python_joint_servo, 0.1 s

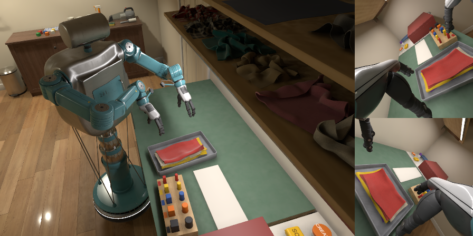R joints 85 6 -98 111 46 -106 121, 402 12 207, 1 0 -100, 95 -32 0, 96, tips 15 -12 123, 21 106 124, 4 106 125. L joints 30 41 -24 122 42 -83 18, 462 214 208, 1 0 -100, -92 40 -1, 96, tips 15 12 123, 21 -104 125, 4 -106 126. Torso joints 367. Base. Camera 1085 -764 1033, -46 65 -60, 84 53 -6
right.servo_j([1.480, 0.101, -1.708, 1.933, 0.807, -1.852, 2.120])
right.gripper.move(0.096)
right.move_thumb(0.015, -0.012, 0.123)
right.move_index(0.021, 0.106, 0.124)
right.move_middle(0.004, 0.106, 0.125)
left.servo_j([0.516, 0.709, -0.420, 2.124, 0.735, -1.454, 0.308])
left.gripper.move(0.096)
left.move_thumb(0.015, 0.012, 0.123)
left.move_index(0.021, -0.104, 0.125)
left.move_middle(0.004, -0.106, 0.126)
torso.move(0.367)
base.move(0.000, 0.000, 0.000)

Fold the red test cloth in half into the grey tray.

right.servo_j([1.546, 0.109, -1.724, 1.990, 0.869, -1.831, 2.128])
right.move_middle(0.004, 0.107, 0.125)
left.servo_j([0.467, 0.755, -0.373, 2.240, 0.728, -1.518, 0.404])
left.move_index(0.021, -0.106, 0.125)
